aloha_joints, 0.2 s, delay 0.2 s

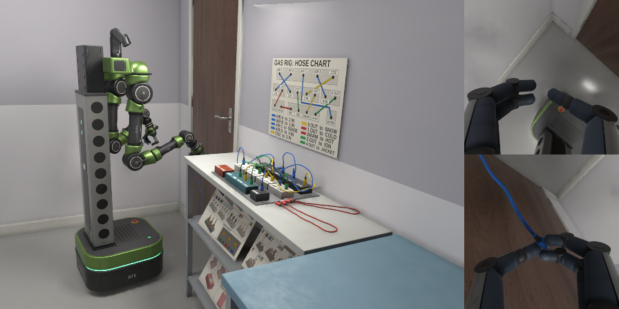R joints 0 -12 127 1 -71 -106, 497 -134 732, 40 63 -67, -60 73 33, 0, tips 0 -9 130, 12 12 131, -12 3 128. L joints 26 -14 140 27 -109 100, 358 341 742, 11 33 -94, 48 -84 -24, 16, tips 0 17 130, 12 -16 131, -12 -16 130. Torso joints 428. Base. Camera -596 -2132 1334, 55 80 -24, 83 -55 3
[0.450, -0.248, 2.450, 0.474, -1.909, 1.749, 0.13, 0.000, 0.017, 0.130, 0.012, -0.016, 0.131, -0.012, -0.016, 0.130, 0.005, -0.216, 2.217, 0.013, -1.235, -1.849, 0.00, 0.000, -0.009, 0.130, 0.012, 0.012, 0.131, -0.012, 0.003, 0.128, 0.428, 0.000, 0.000, 0.000]

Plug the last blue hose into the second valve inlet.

[0.449, -0.247, 2.451, 0.474, -1.910, 1.750, 0.13, 0.000, 0.018, 0.130, 0.012, -0.016, 0.131, -0.012, -0.015, 0.131, 0.004, -0.216, 2.218, 0.012, -1.235, -1.848, 0.00, 0.000, -0.007, 0.129, 0.012, 0.003, 0.125, -0.012, 0.003, 0.128, 0.428, 0.000, 0.000, 0.000]
